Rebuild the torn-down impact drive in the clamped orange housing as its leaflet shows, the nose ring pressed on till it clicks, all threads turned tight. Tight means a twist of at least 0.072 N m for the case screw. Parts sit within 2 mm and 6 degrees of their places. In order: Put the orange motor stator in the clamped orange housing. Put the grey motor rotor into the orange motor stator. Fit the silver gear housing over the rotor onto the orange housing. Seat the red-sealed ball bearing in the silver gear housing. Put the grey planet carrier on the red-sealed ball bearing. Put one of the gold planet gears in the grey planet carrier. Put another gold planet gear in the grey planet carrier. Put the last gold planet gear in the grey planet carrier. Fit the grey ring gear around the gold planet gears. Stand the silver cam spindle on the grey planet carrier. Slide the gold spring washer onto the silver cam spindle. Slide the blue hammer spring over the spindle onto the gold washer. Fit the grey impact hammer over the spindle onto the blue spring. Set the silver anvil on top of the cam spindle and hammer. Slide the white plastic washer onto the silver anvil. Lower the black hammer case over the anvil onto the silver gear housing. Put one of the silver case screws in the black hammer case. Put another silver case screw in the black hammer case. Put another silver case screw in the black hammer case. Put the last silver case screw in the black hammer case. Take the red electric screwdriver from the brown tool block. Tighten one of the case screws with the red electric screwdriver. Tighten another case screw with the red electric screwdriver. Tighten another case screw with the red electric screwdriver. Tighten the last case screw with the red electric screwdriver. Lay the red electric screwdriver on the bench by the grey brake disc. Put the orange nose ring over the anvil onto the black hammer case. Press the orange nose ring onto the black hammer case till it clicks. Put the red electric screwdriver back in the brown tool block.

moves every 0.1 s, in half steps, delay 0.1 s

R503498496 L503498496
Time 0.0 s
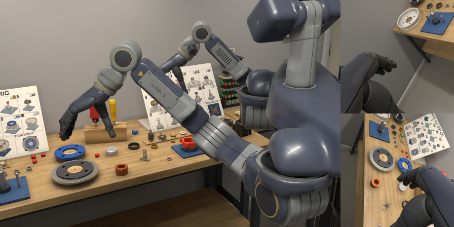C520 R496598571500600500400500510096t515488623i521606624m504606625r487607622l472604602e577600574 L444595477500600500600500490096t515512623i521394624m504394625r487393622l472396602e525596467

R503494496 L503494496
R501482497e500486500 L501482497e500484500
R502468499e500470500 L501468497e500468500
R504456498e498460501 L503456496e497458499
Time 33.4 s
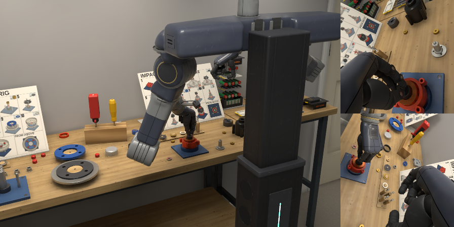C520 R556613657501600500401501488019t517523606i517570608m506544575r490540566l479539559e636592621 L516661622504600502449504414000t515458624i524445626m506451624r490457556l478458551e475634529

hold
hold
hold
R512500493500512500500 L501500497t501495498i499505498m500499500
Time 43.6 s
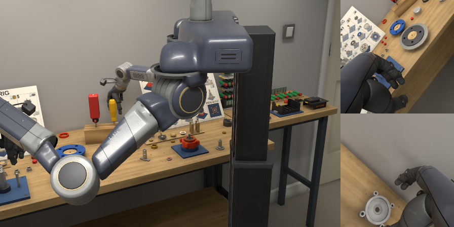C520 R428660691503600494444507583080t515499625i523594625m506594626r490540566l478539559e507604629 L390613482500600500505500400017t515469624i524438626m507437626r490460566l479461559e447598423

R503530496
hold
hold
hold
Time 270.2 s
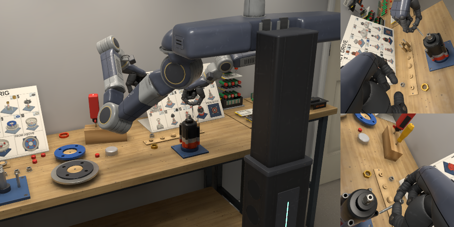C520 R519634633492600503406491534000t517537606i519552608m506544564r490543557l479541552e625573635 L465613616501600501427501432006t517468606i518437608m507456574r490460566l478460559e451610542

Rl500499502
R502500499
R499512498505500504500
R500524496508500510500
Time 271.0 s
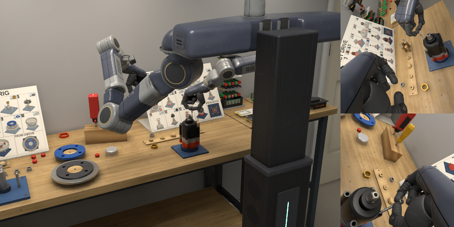C520 R518639633487599506407486534000t517537606i519552608m506544567r490542559l478540554e627580633 L465613616501600501427501432006t517468606i518437608m507456574r490460566l478460559e451610542

R501508497
hold
hold
hold
R502514499
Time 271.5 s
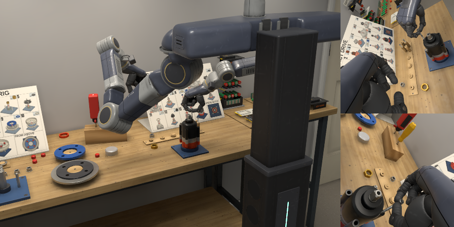C520 R518641633487599506407486534000t517537606i519552608m506544567r490542559l478540554e627582633 L465613616501600501427501432006t517468606i518437608m507456574r490460566l478460559e451610542

R502530499
R502534499
R504532498e497518495
R503528496e498514496
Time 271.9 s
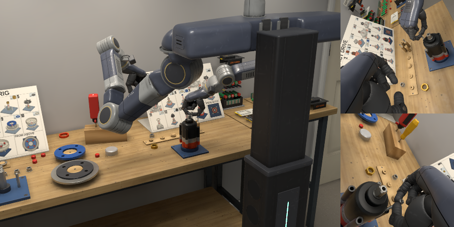C520 R518646633487599506407486534000t517537606i519552608m506544567r490542559l478540554e627586631 L465613616501600501427501432006t517468606i518437608m507456574r490460566l478460559e451610542

R501520497e496512497
R502510499e496508497
Re497502499
hold
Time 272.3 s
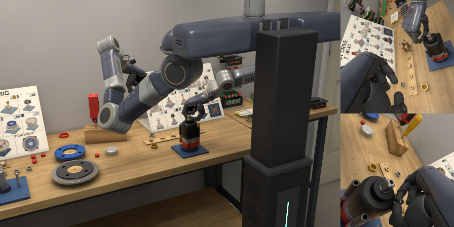C520 R519651633487599506407486534000t517537606i519552608m506544567r490542559l478540554e627589631 L465613616501600501427501432006t517468606i518437608m507456574r490460566l478460559e451610542

R501502497m500500501
Lt500502500i500499500
Rt500501500i500499500m500500499
Rt500499500i500501500m500500499 Li500499500
Rt500498500i500502500
Rt500496500i499504500
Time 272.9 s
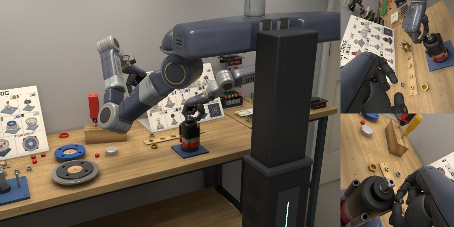C520 R519651633487599506407486534000t517537606i519552608m506544566r490542559l478540554e627589631 L465613616501600501427501432008t517470606i518436608m507456574r490460566l478460559e451610542

R501500497t500494502i499505501
Rt500491503i498511501m500499503r500500502l500500502
Rt501494501i499511501m500499505l500499504
Rt501500499i499508500m500500505
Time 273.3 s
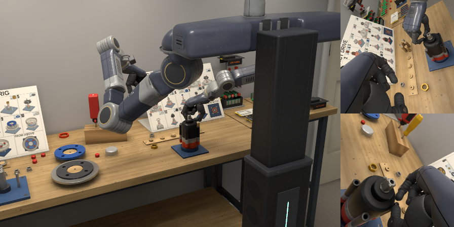C520 R519651633487599506407486534006t517530607i518558608m506544567r490542560l478540554e627589631 L465613616501600500427501432009t517470606i518436608m507456574r490460566l478460559e451610542

Rt500503499i500501500m500500504r500500502l501499503
Ri500498500m500500503l501500502
Rt500502500r499500502
Rr499500502
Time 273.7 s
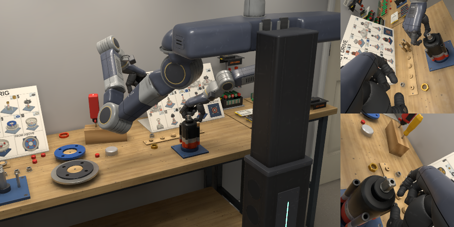C520 R519651633487599506407486534007t517531607i518563608m507543574r490542563l479539559e627589631 L465613616501600501427501432009t517470606i518436608m507456574r490460566l478460559e451610542

hold
L504500500
R502498499r500499501 L518512515501498502500
R502496499 L534526534502496499500
R502492499 L551536547502494499500
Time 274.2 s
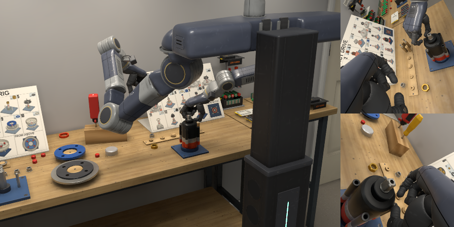C520 R519651633487599506407486534007t517531607i518563608m507543574r490541565l479539559e627589631 L466614618501600501427501431009t517470606i518436608m507456574r490460566l478460559e452611543

R501486497r500499501 L559544557502492499500
R501466497 L562546559504492498500
R501446497 L562548559504492498500
R502436499e499450514 L562548559504492498500e525510525
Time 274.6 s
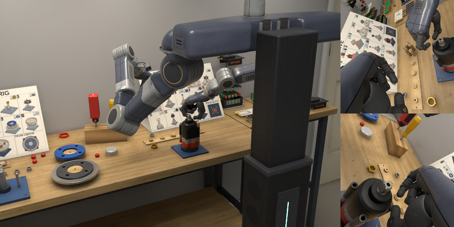C520 R519647633487599506407486534007t517532607i518563608m507543574r490540566l479539559e627587631 L478623630502600502431503428009t517470606i518436608m507456574r490460566l478460559e458615548

R504432503e501440513 L563546561504490498500
R525436516501492497500e519422506 L563546561504490498500
R550444532499482494500e538400495 L562546559504492498500
R565450544498476492500e549410482 L562546559504492498500e517500518
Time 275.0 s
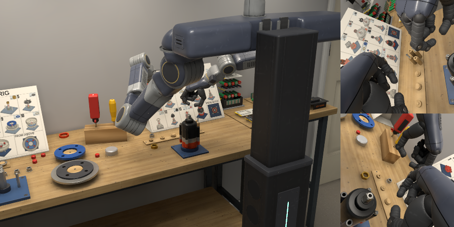C520 R522632635488599506405487530007t517532607i518563608m507543574r490540566l479539559e632567633 L494636645504600504437505423009t517470606i518436608m507456574r490460566l478460559e466617556

R572456552497474490500e554450473 L561546560506492499500e533500535
R575458553495472491500e551494472 L561546560504490498500e528504521
R574458551495470491500e543516474 L562546559504490498500e543496540
R573458549498470492500e529520482 L558544559504492498500e546492543
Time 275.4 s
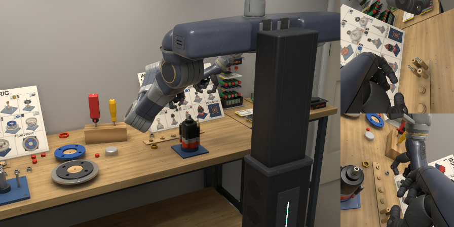C520 R537623646494600502401494513007t517532607i518563608m507543574r490540566l479539559e641561628 L506645657505600506441507420009t517470606i518436608m507456574r490460566l478460559e470616562

R569460546498472492500e518514490 L556542556504492498500
R558468539496476493500e505506497 L545536548504492498500
R542474527496482493500e498494501 L535526535504494498500
R523486513500490496500 L519514517
